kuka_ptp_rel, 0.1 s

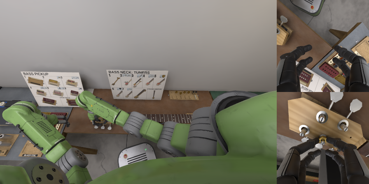R joints -48 17 39 41 138 134 -101, 377 176 64, -21 -4 -98, 17 -98 0, 16, tips 18 -16 147, 18 16 146, -18 13 145, -18 -12 145. L joints 35 -28 78 61 123 145 21, 385 412 134, 0 0 -100, -39 92 0, 55, tips 19 36 147, 18 -36 147, -18 -36 147, -18 35 147. Torso joints 833. Base. Head -16 57. Camera 100 -17 786, 52 -15 -84, -28 -96 0

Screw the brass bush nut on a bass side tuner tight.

R: GRIP(0.0)
R: SET_thumb({thumb_x 0.0, thumb_y 1.4, thumb_z -0.5})
R: SET_middle({middle_x 0.0, middle_y -1.5, middle_z -0.9})
R: SET_ring({ring_x 0.0, ring_y 1.4, ring_z -0.9})
L: GRIP(55.1)
